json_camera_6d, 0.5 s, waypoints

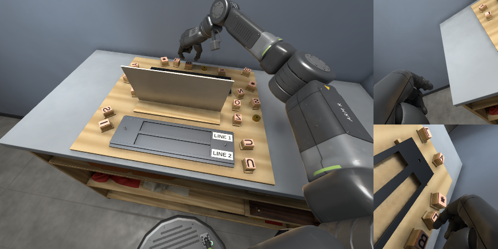R 12 -290 657, 0 27 96, -99 -11 3, 25, tips 15 19 124, 15 74 125, 7 44 74, -10 40 66, -21 39 60. L -486 -6 187, -5 61 79, 12 79 -60, 72, tips 15 12 123, 15 -106 124, 6 -43 75, -10 -40 67, -21 -39 60. Base. Head -17 45. Camera 1272, 4 -61 -79
{"right": {"position": [0.012, -0.290, 0.657], "rotation": [-0.113, 0.957, -0.267, -0.994, -0.110, 0.028], "gripper": 0.025, "thumb": [0.015, 0.019, 0.124], "index": [0.015, 0.074, 0.125], "middle": [0.007, 0.044, 0.074], "ring": [-0.010, 0.040, 0.066], "little": [-0.021, 0.039, 0.060]}, "left": {"position": [-0.486, -0.006, 0.187], "rotation": [0.991, -0.068, 0.112, 0.122, 0.792, -0.598], "gripper": 0.072, "thumb": [0.015, 0.012, 0.123], "index": [0.015, -0.106, 0.124], "middle": [0.006, -0.043, 0.075], "ring": [-0.010, -0.040, 0.067], "little": [-0.021, -0.039, 0.060]}, "base": [0.000, 0.000, 0.000], "head": [-0.298, 0.780]}

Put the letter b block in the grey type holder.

{"right": {"position": [0.009, -0.278, 0.685], "rotation": [-0.114, 0.957, -0.266, -0.993, -0.111, 0.028], "gripper": 0.021, "thumb": [0.015, 0.022, 0.124], "index": [0.015, 0.072, 0.125], "middle": [0.007, 0.044, 0.074], "ring": [-0.011, 0.040, 0.066], "little": [-0.021, 0.039, 0.059]}, "left": {"position": [-0.487, -0.006, 0.187], "rotation": [0.991, -0.067, 0.112, 0.121, 0.792, -0.598], "gripper": 0.072, "thumb": [0.015, 0.012, 0.123], "index": [0.016, -0.106, 0.124], "middle": [0.006, -0.043, 0.075], "ring": [-0.011, -0.040, 0.067], "little": [-0.021, -0.038, 0.060]}, "base": [0.000, 0.000, 0.000], "head": [-0.297, 0.778]}
